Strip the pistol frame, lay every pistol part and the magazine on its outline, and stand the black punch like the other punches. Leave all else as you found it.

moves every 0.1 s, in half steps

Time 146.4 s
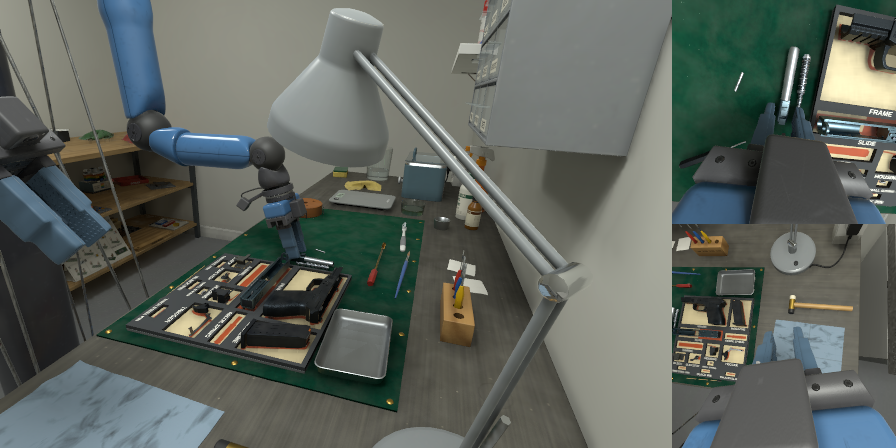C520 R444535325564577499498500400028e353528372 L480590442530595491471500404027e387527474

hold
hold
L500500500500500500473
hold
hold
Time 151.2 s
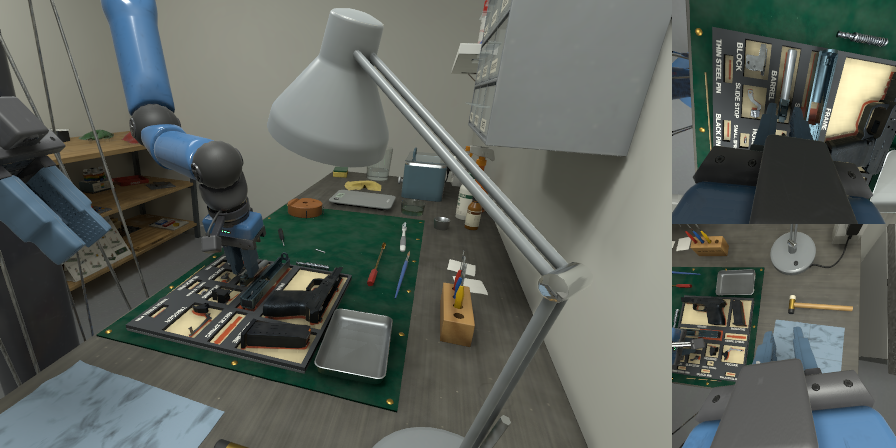C520 R444535325564577499498500400028e353528372 L458584411509595529595500470023e400523454

L520474513496532507500
L529478517495544509500
L537482524495552511494
L542486528495554511500
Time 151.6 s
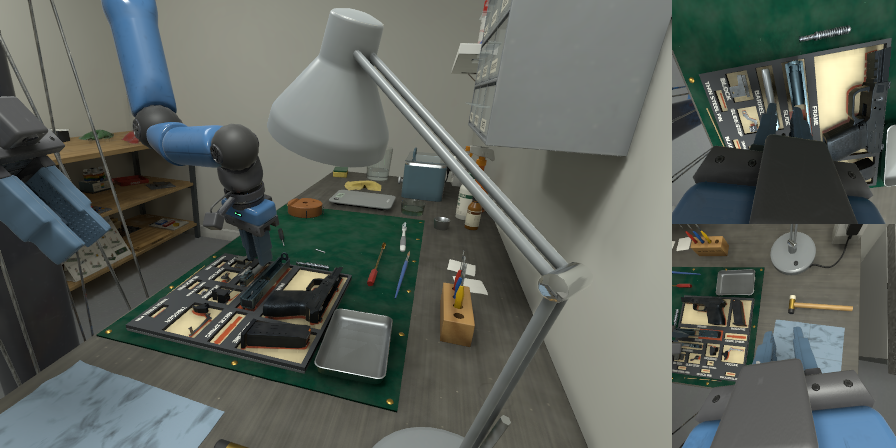C520 R444535325564577499498500400028e353528372 L465580416511597522579505439023e400524458

L545490530495556511500
L548492529495556511500
L549494532495556511500
L549500532495556511500
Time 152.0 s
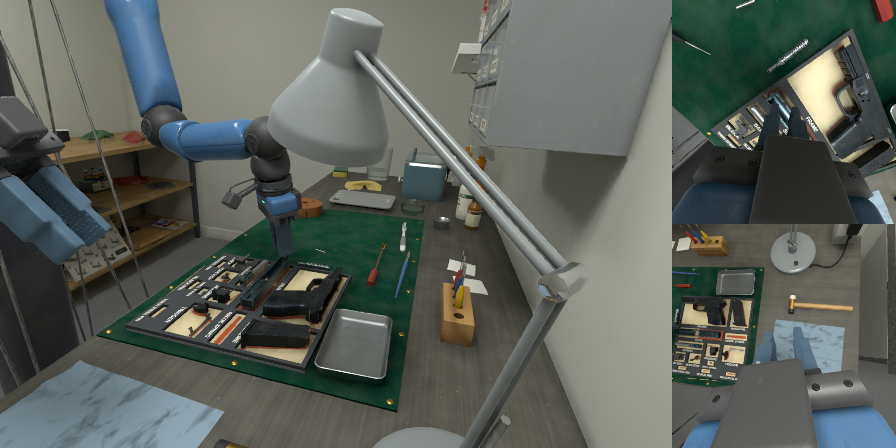C520 R444535325564577499498500400028e353528372 L476578423510599512545507411017e403524460

L547504531495556511500
L545506530493556510500
L543510531493554510500
L537514528495554511500
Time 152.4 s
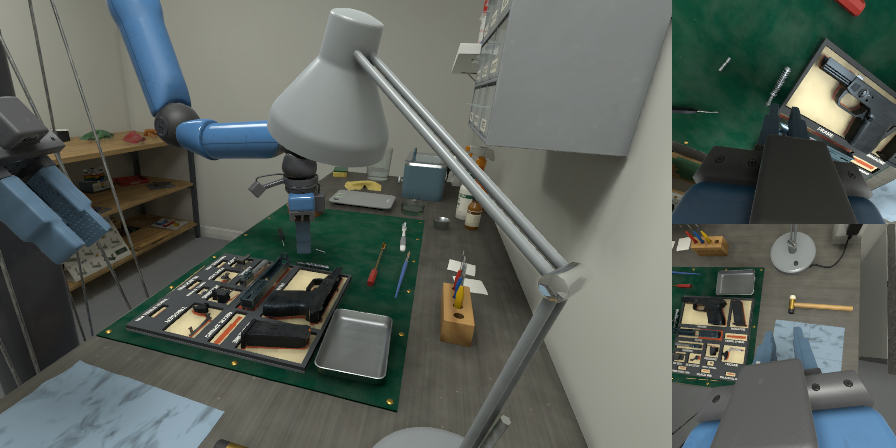C520 R444535325564577499498500400028e353528372 L486581430505600504504504400017e409522462

L534514522495554509500
L525512517496542507500
L516510513497528505500
L508504506499516502500
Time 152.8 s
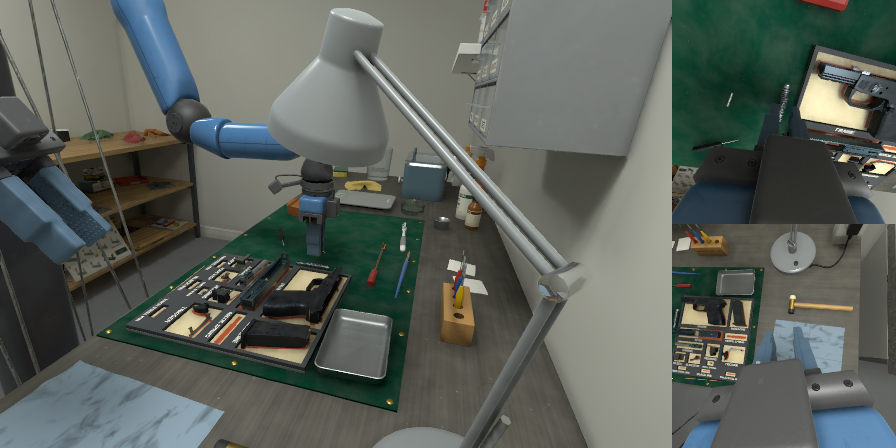C520 R444535325564577499498500400028e353528372 L491583433500600500476500403017e416520462

hold
L498500499500500500500
hold
hold
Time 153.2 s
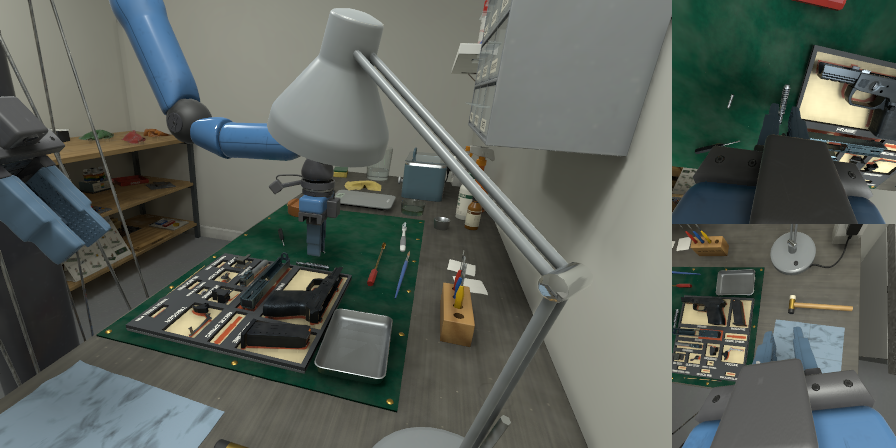C520 R444535325564577499498500400028e353528372 L490583433500600500475500403017e416520462

L500510500500498500500
L499522502
L499530502
L500532500
